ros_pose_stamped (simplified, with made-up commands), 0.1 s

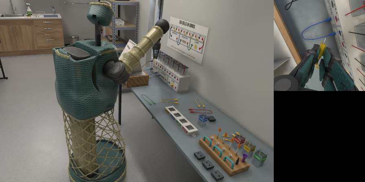R 824 110 260, -3 -1 -100, 54 -84 -1, 12. Base. Camera -785 -1295 957, 62 63 -46, 73 -68 5
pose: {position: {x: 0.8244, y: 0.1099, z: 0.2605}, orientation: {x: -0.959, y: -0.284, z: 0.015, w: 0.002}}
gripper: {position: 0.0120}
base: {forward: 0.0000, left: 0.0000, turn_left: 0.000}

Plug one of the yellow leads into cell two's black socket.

pose: {position: {x: 0.8349, y: 0.1373, z: 0.2483}, orientation: {x: -0.985, y: -0.175, z: 0.015, w: 0.004}}
gripper: {position: 0.0000}
base: {forward: 0.0001, left: 0.0000, turn_left: 0.000}
